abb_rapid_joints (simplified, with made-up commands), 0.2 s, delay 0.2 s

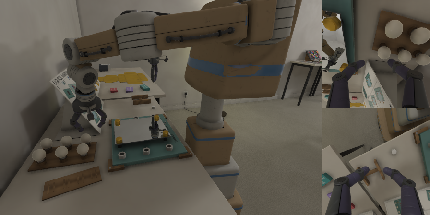R joints 123 71 -124 142 -80 3 87, 241 -381 171, 1 0 -100, 32 95 0, 31, tips 0 -24 146, 0 24 147. L joints 83 8 -95 52 -62 6 -21, 522 82 98, 14 -31 -94, 91 41 -1, 52, tips 0 34 146, 0 -34 147. Torso joints 547. Base. Camera 309 679 425, -10 -91 -39, -99 10 1
T_ROB_R: MoveAbsJ [123.0,71.0,-123.8,141.8,-80.1,3.4,87.0], v10, fine, tool0;
T_ROB_R: g_MoveTo 31.2;
T_ROB_R: Set_thumb [0.0,-24.1,146.0];
T_ROB_R: Set_index [0.0,23.7,146.7];
T_ROB_L: MoveAbsJ [83.4,7.7,-95.4,51.7,-61.7,5.8,-20.9], v10, fine, tool0;
T_ROB_L: g_MoveTo 51.9;
T_ROB_L: Set_thumb [0.0,34.3,146.4];
T_ROB_L: Set_index [0.0,-34.2,146.7];
Set_torso [547.5];
Set_base [0.0,0.0,0.0];

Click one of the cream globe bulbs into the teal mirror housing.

T_ROB_R: MoveAbsJ [123.0,70.8,-123.8,141.7,-80.3,3.5,87.2], v10, fine, tool0;
T_ROB_R: Set_thumb [0.0,-23.6,146.1];
T_ROB_R: Set_index [0.0,24.1,146.5];
T_ROB_L: MoveAbsJ [81.8,6.7,-92.2,49.5,-60.2,-1.3,-9.4], v80, fine, tool0;
T_ROB_L: g_MoveTo 52.2;
T_ROB_L: Set_index [0.0,-34.1,146.8];
